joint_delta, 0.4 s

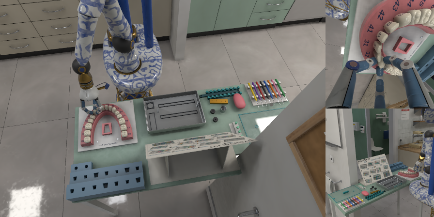R joints 32 5 -13 142 40 21 -71, 340 -205 66, 35 -5 -94, 92 -17 35, 16, tips 0 -15 146, 15 8 146, -13 8 146. Torso joints 541. Base. Camera 936 14 1030, -48 11 -87, 21 98 0

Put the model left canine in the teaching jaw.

R500500500500501500499504t500497500i502502500m497501500 B500500500
